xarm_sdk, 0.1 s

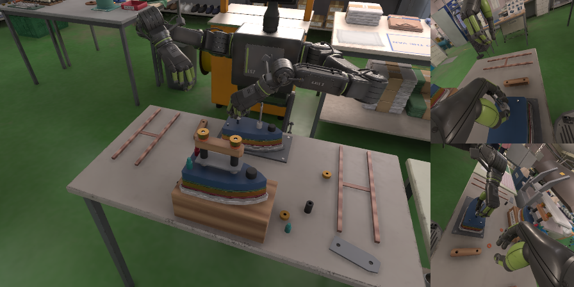R 471 -195 222, -4 2 -100, 40 92 0, 16, tips 15 31 125, 24 62 125, 6 62 125, -10 40 66, -22 40 59. L 422 -13 118, -21 -16 -96, -50 87 -4, 11, tips 16 -32 124, 23 -58 125, 6 -59 125, -10 -43 56, -22 -42 51. Base. Camera 1228 191 667, -72 -26 -64, -34 94 0
right.set_servo_cartesian([470.5, -195.2, 221.8, 179.7, -2.6, 156.3])
right.set_gripper_position(139)
right.move_thumb(15.4, 31.3, 124.6)
right.move_index(24.2, 61.8, 125.1)
right.move_middle(6.2, 62.1, 125.3)
right.move_ring(-9.7, 40.3, 65.9)
right.move_little(-21.7, 39.5, 59.1)
left.set_servo_cartesian([421.5, -12.7, 117.6, -177.8, -15.1, -150.8])
left.set_gripper_position(102)
left.move_thumb(15.6, -32.1, 123.8)
left.move_index(23.1, -58.0, 124.9)
left.move_middle(5.9, -59.2, 125.3)
left.move_ring(-10.2, -42.9, 55.6)
left.move_little(-22.2, -42.2, 50.6)
base.move(0.0, 0.0, 0.0)

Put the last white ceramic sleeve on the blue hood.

right.set_servo_cartesian([470.6, -195.4, 221.7, 179.8, -2.6, 156.3])
right.set_gripper_position(141)
right.move_thumb(15.5, 31.1, 123.8)
right.move_index(24.0, 61.4, 125.2)
right.move_middle(6.2, 62.3, 125.4)
right.move_ring(-9.8, 40.3, 65.2)
right.move_little(-21.3, 39.6, 58.4)
left.set_servo_cartesian([421.5, -13.1, 100.5, -177.8, -15.1, -150.8])
left.set_gripper_position(0)
left.move_thumb(16.1, -43.2, 120.7)
left.move_index(22.1, -52.6, 123.0)
left.move_middle(5.6, -53.2, 122.5)
left.move_ring(-10.4, -43.3, 56.2)
left.move_little(-21.8, -42.3, 50.8)
